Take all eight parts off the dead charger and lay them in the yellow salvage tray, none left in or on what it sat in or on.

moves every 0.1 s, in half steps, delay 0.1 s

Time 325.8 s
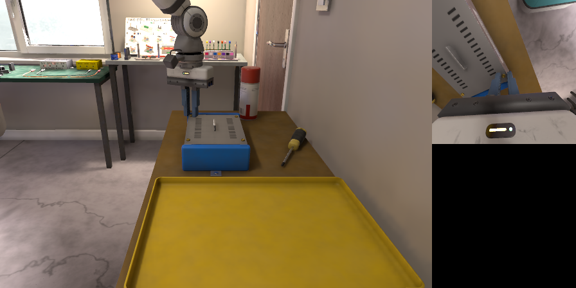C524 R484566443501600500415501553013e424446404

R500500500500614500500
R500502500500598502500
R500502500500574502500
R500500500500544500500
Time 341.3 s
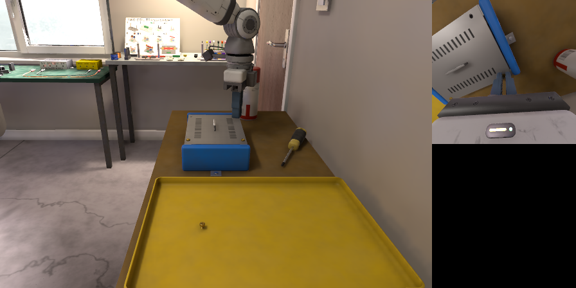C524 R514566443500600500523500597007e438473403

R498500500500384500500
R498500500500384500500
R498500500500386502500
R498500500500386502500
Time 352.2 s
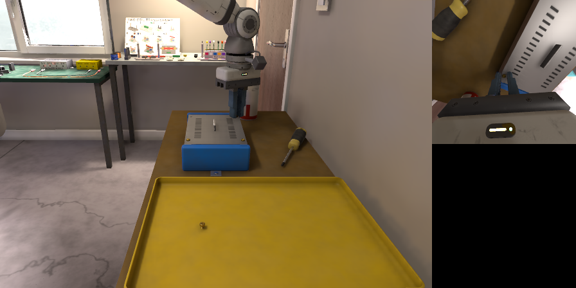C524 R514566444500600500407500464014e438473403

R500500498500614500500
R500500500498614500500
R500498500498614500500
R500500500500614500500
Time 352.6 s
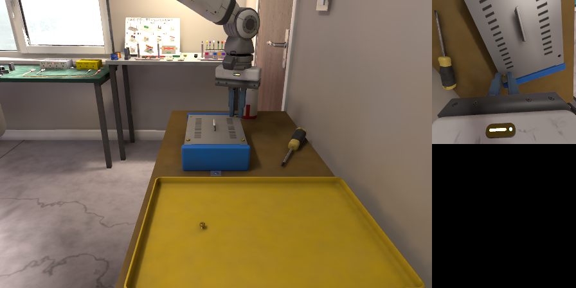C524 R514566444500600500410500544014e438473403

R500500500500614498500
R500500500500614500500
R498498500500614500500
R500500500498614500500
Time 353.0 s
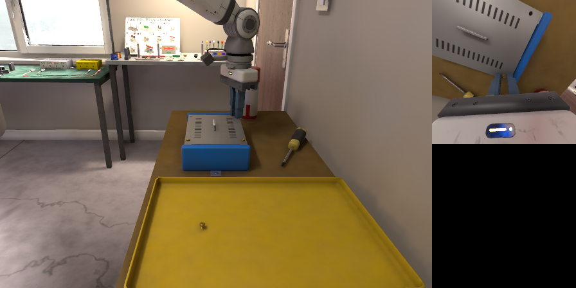C524 R514566444500600500472500596014e438473403

R500498500498614500500
R500500500500614500500
R500500500500616500500
R500500500500616500500
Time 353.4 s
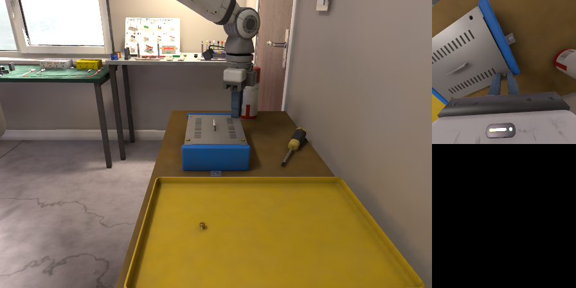C524 R514566444500600500543500590014e438473403

R500500500498614500500
R500498500498614498500
R500498500498614498500
R500500500500614500500
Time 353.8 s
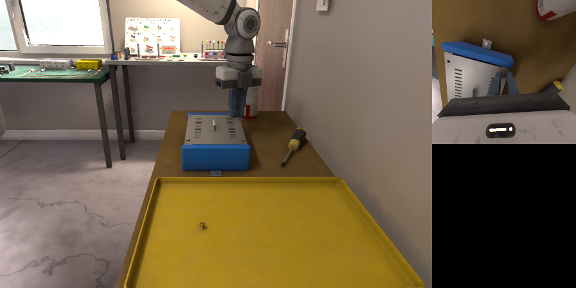C524 R514566443500600500596500529014e438473403

R500500500500614500500
R500500500500612500500
R498500500498596498500
R500502500498576498500
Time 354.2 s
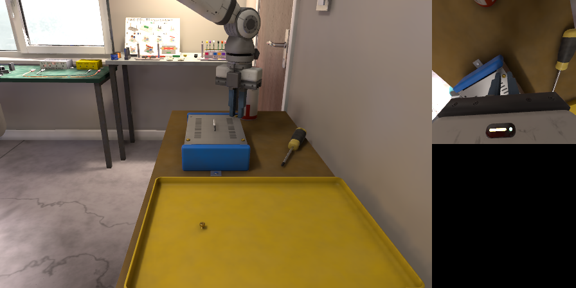C524 R514566444500600500581500442014e438473403

R500500500500544500500
hold
R500500498500502500500
R498500500500500500487
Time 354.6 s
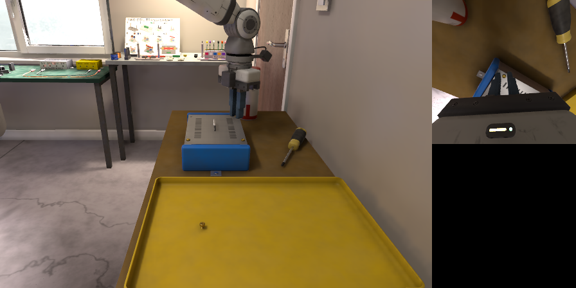C524 R514566443500600500562500422014e438473403

hold
hold
hold
hold
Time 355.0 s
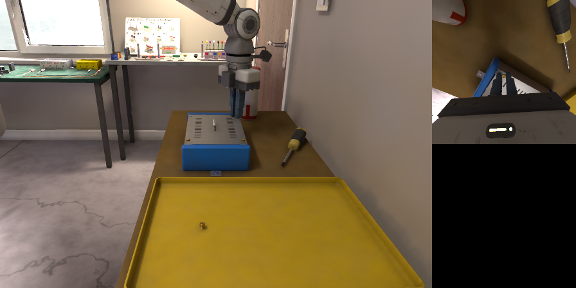C524 R514566443500600500562500422008e438473403

hold
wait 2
R500500500500470500500
R500500500500440500500
R500500500500412500500
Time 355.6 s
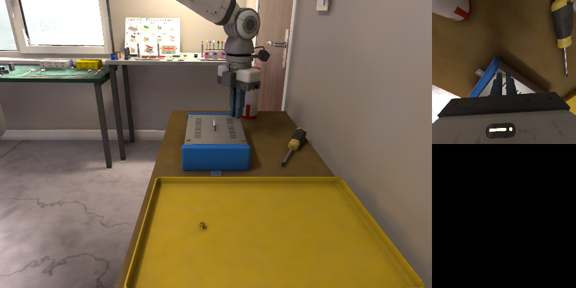C524 R514566443500600500577500437008e438473403

R500500502502396500500
R500500502502388500500
R500500502502386500500
R498500502502386502500
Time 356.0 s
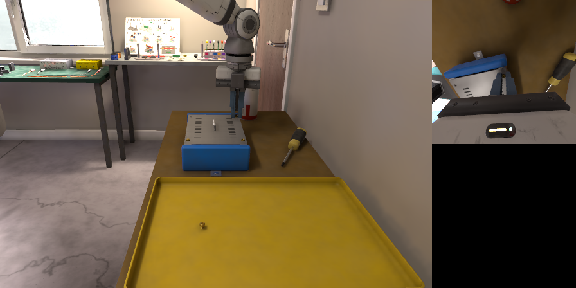C524 R514566443500600500600500510008e438473403

R498498502500386502500
R498500502500386502500
R498500502502386502500
R498498500502386502500
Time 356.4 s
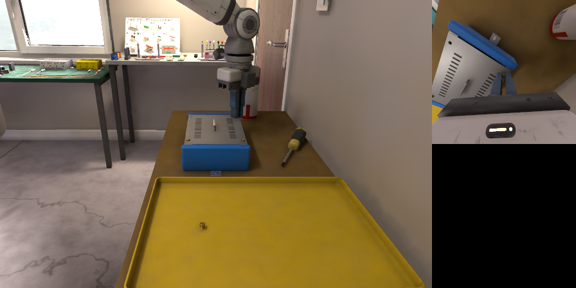C524 R514566443500600499568500573008e438473403

R498498500500386502500
R498498500500386502500
R498500500500386502500
R498500500500386502500
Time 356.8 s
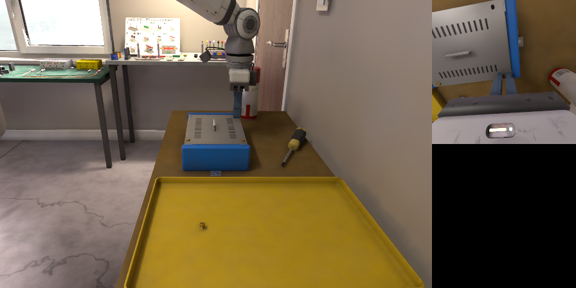C524 R514566444500600500492500600008e438473403

R498500500500386502500
R498500500500386502500
R498500498502386500500
R498500498502386500500
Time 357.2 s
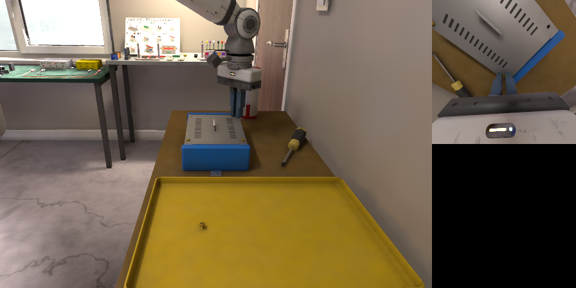C524 R514566444500600500421500561008e438474403

R498500498500384502500
R498500498500384502500
R498498498500386502500
R498500498500386500500
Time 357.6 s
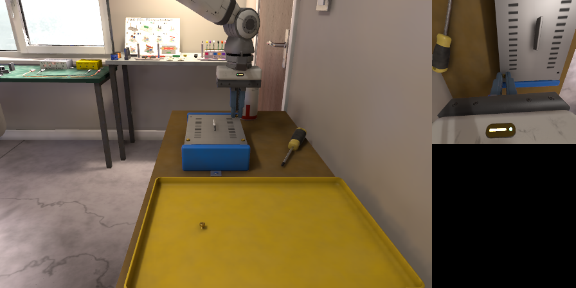C524 R514566444500600500404500472008e438473403

R500500498500386500500
R500500498500386500500
R500498498500386502500
R500498498500386502500
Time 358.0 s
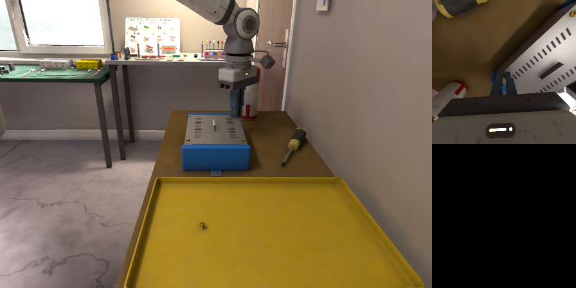C524 R514566444500600500456500410008e438473403

R500500500502388500500
R500500500502404500500
R500500500500424500510
R500500500500456500506
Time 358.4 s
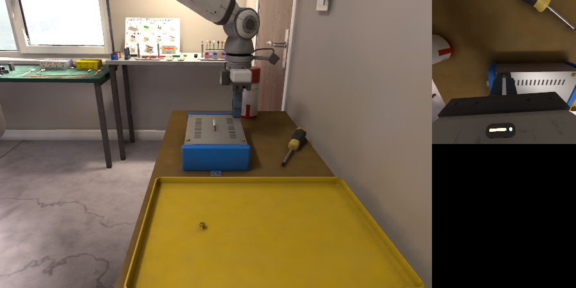C524 R514566444500600500518500402008e438473403

hold
hold
R500498500500504500500
R500498500500528500500
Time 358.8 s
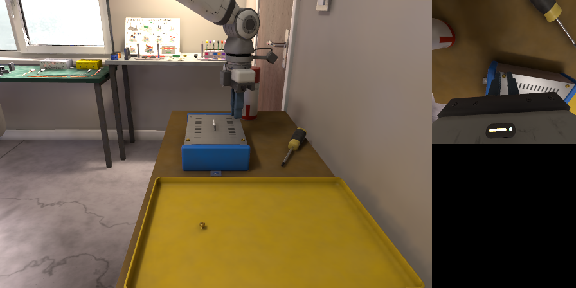C524 R514566443500600500530500404014e438473403

R500498500500558500500
R500500500500586500500
R500500500500604500500
R500500500500612500500
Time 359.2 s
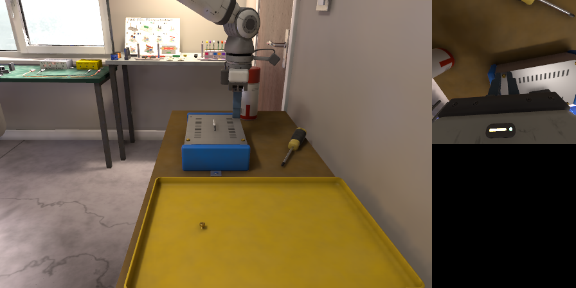C524 R514566444500600500474500404014e438473403

R500500500498614500500
R500500500498614500500
R498500500498614500500
R498498500500614498500
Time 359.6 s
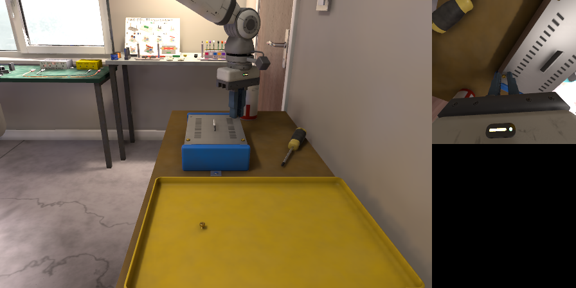C524 R514566443500600500411499454014e438474403

R500498500500614498500
R500500500498614500500
R500500500498616500500
R500500500500614500500
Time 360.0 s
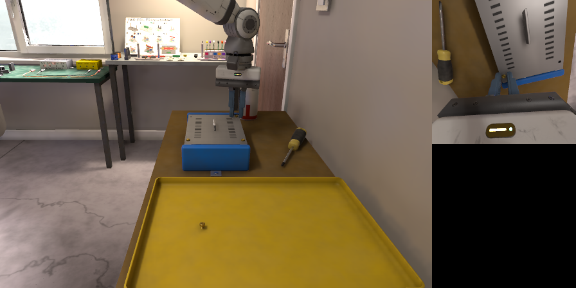C524 R514566444500600499406500535014e438473403

R500498500500614500500
R500500500500614500500
R500500500498614500500
R498500500498614500500
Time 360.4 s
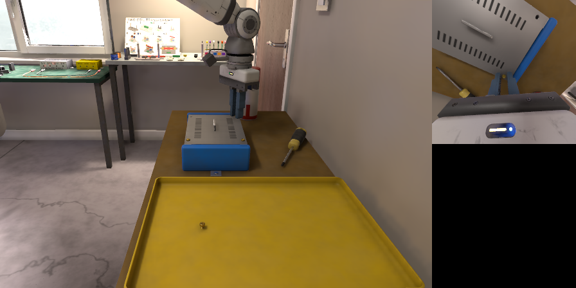C524 R514566444500600500453500588014e438473403

R500500500500614500500
R500500500500614498500
R500498500500614498500
R498498500500614500500
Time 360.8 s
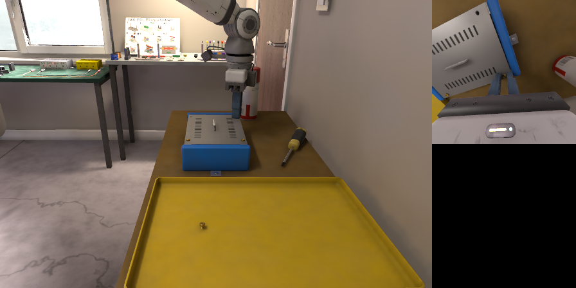C524 R514566443500600500533500594014e438473403

R500500500500616500500
R500500500498616500500
R500500500498614500500
R500500500500614500500
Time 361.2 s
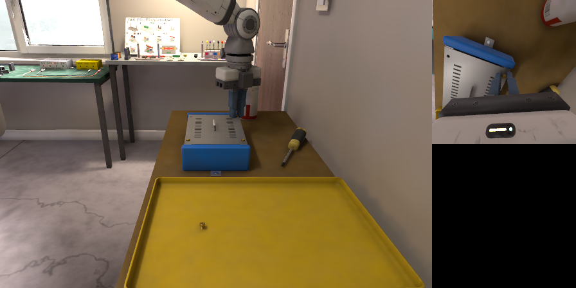C524 R514566444500600500592500538014e438473403

R500500498500614498500
R500498500500614498500
R498498502500610500500
R500498500500596500500
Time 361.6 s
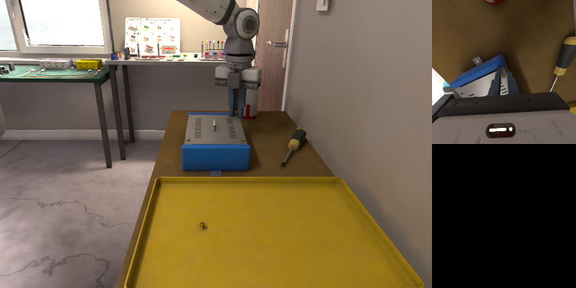C524 R514566444500600500591500458014e438473403

R500500498498576500500
R500500500498544500500
R500500502500516500500
R500500500
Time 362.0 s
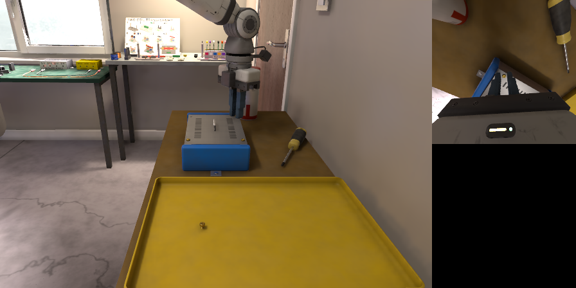C524 R514566444500600500563500422014e438473403

R500500498500500500487
hold
hold
hold
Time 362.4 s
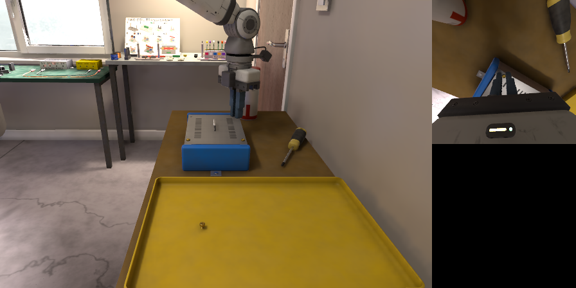C524 R514566443500600500563500422008e438473403

hold
hold
R500498500500472500500
R500498500500440500500
R500498500502412500500
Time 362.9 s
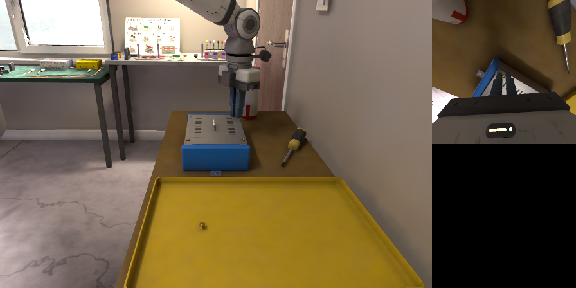C524 R514566443500600499573500431008e438473403

R500498500502396500500
R500498500502388500500
R498498500502386500500
R498498500502386502500
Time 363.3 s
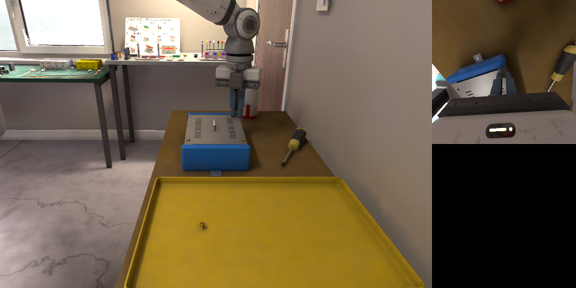C524 R514566443500600500600500500008e438473403

R498498500500386502500
R498498500500386502500
R498498500502386500500
R498498500502386502500
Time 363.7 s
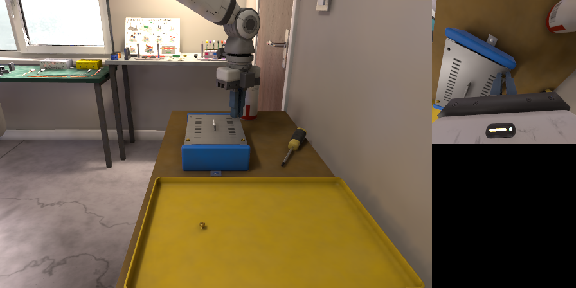C524 R514566443500600499568500573008e438473403

R498498500500386502500
R498498500500386502500
R498498500502386502500
R498498500502386500500
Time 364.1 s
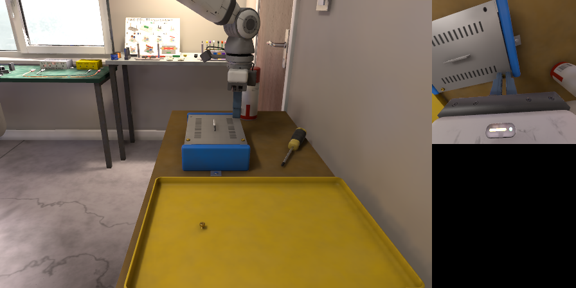C524 R514566444500600500502500600008e438473403

R498498500502386500500
R498498500500384502500
R498498500500384502500
R498498500500386500500
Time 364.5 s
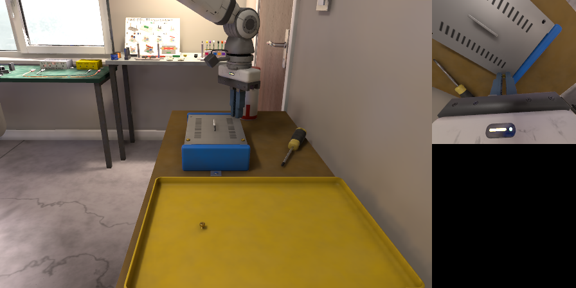C524 R514566444500600500420500561008e438473403

R498498498502386500500
R498498498500386502500
R498498498500386502500
R498498498500386500500
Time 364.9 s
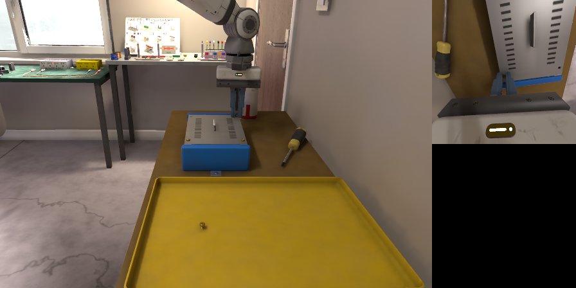C524 R514566444500600500400500493008e438473403

R498498498500386500500
R500498500500386502500
R500498500500386502500
R500498500502386500500
